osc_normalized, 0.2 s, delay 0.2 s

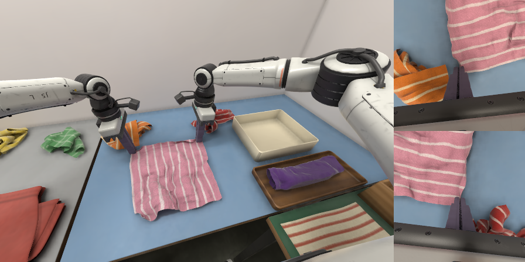R 554 -139 19, 0 8 -100, 100 -2 0, 2. L 559 124 19, 0 -9 -100, -100 2 0, 2. Base. Head -15 42. Camera 151 -22 438, 72 -19 -67, -26 -97 0

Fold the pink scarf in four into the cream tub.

[0.000, 0.000, 0.000, 0.000, 0.000, 0.000, 1.00, -0.004, 0.003, -0.005, 0.000, 0.000, 0.000, 1.00, 0.000, 0.000, 0.000, 0.000, 0.000]
